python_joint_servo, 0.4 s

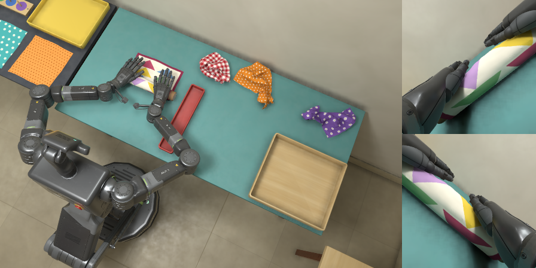R joints 77 35 -87 98 3 -52 81, 646 -73 -3, 51 12 -86, 83 19 52, 29, tips 54 104 74, 27 143 97, 4 154 102, -17 145 98, -40 123 85. L joints 72 36 -80 99 3 -52 76, 646 90 -4, 51 -11 -86, -84 16 -52, 30, tips 55 -104 75, 27 -143 96, 4 -153 102, -18 -145 98, -40 -123 85. Torso joints 184. Base. Camera 71 -559 1626, 25 11 -96, 43 -90 1
right.servo_j([1.343, 0.603, -1.510, 1.717, 0.055, -0.910, 1.413])
right.gripper.move(0.029)
right.move_thumb(0.054, 0.104, 0.074)
right.move_index(0.027, 0.143, 0.097)
right.move_middle(0.004, 0.154, 0.102)
right.move_ring(-0.017, 0.145, 0.098)
right.move_little(-0.040, 0.123, 0.085)
left.servo_j([1.252, 0.633, -1.391, 1.734, 0.052, -0.909, 1.334])
left.gripper.move(0.030)
left.move_thumb(0.055, -0.104, 0.075)
left.move_index(0.027, -0.143, 0.096)
left.move_middle(0.004, -0.153, 0.102)
left.move_ring(-0.018, -0.145, 0.098)
left.move_little(-0.040, -0.123, 0.085)
torso.move(0.184)
base.move(0.000, 0.000, 0.000)

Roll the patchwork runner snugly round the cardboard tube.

right.servo_j([1.354, 0.578, -1.506, 1.653, 0.071, -0.874, 1.395])
right.move_thumb(0.051, 0.104, 0.074)
right.move_middle(0.004, 0.153, 0.102)
right.move_ring(-0.018, 0.145, 0.098)
right.move_little(-0.040, 0.122, 0.086)
left.servo_j([1.263, 0.607, -1.388, 1.672, 0.064, -0.875, 1.316])
left.move_thumb(0.056, -0.103, 0.075)
left.move_index(0.027, -0.144, 0.096)
left.move_ring(-0.018, -0.144, 0.098)
